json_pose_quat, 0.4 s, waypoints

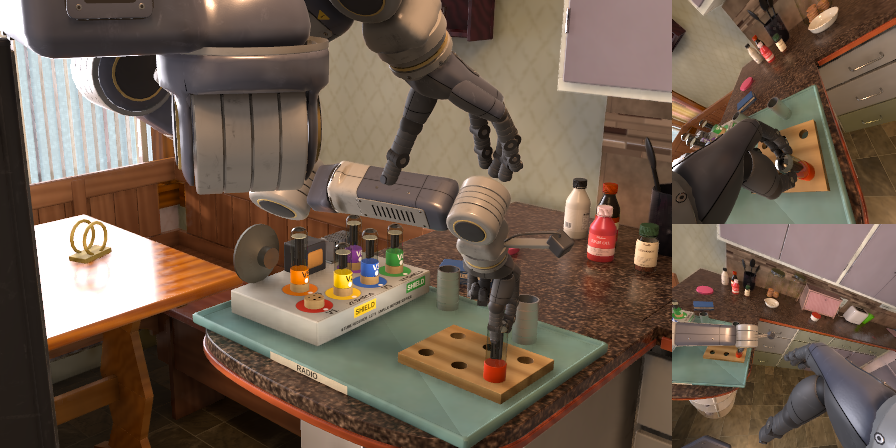R 324 -124 413, 2 27 -96, 100 -4 2, 96, tips 15 -12 123, 21 106 124, 4 106 125, -13 107 122, -28 104 102. L 564 65 108, -1 1 -100, -77 -64 0, 23, tips 15 -27 124, 24 -65 126, 6 -66 125, -10 -40 64, -21 -39 57. Base. Camera -134 -797 603, 43 85 -30, 89 -45 0
{"right": {"position": [0.324, -0.124, 0.413], "rotation": [0.088, -0.713, -0.688, -0.102], "gripper": 0.096, "thumb": [0.015, -0.012, 0.123], "index": [0.021, 0.106, 0.124], "middle": [0.004, 0.106, 0.125], "ring": [-0.013, 0.107, 0.122], "little": [-0.028, 0.104, 0.102]}, "left": {"position": [0.564, 0.065, 0.108], "rotation": [0.003, -0.906, 0.422, 0.005], "gripper": 0.023, "thumb": [0.015, -0.027, 0.124], "index": [0.024, -0.065, 0.126], "middle": [0.006, -0.066, 0.125], "ring": [-0.010, -0.040, 0.064], "little": [-0.021, -0.039, 0.057]}, "base": [0.000, 0.000, 0.000]}

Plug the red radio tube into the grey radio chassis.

{"left": {"position": [0.560, 0.073, 0.156], "rotation": [0.003, -0.894, 0.448, 0.003], "gripper": 0.008, "thumb": [0.016, -0.042, 0.120], "index": [0.023, -0.055, 0.123], "middle": [0.006, -0.058, 0.122], "ring": [-0.010, -0.040, 0.059], "little": [-0.020, -0.040, 0.055]}}
